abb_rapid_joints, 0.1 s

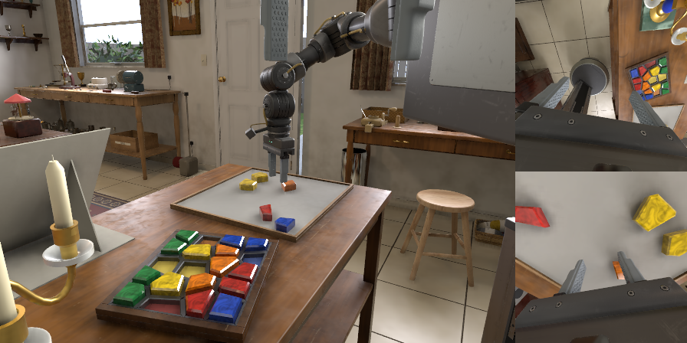R joints 82 95 -113 111 -60 -10 -93, 258 -591 77, 0 1 -100, 27 -96 -1, 59. L joints 147 19 -124 125 -49 37 -137, 400 148 418, 0 0 -100, 49 -87 0, 110. Torso joints 785. Base. Camera 506 419 406, -17 -94 -29, -98 18 0
T_ROB_R: MoveAbsJ [82.2,95.4,-113.3,111.0,-60.2,-9.6,-92.8], vmax, fine, tool0;
T_ROB_R: g_MoveTo 59.0;
T_ROB_L: MoveAbsJ [147.4,18.8,-124.0,125.2,-48.8,37.4,-136.9], vmax, fine, tool0;
T_ROB_L: g_MoveTo 110.0;
Set_torso [785.5];
Set_base [0.0,0.0,0.0];

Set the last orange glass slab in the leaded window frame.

T_ROB_R: MoveAbsJ [82.9,100.2,-114.7,105.7,-59.2,-6.8,-105.3], vmax, fine, tool0;
T_ROB_L: MoveAbsJ [147.6,18.8,-124.0,125.0,-48.9,37.6,-137.0], vmax, fine, tool0;
Set_torso [783.9];
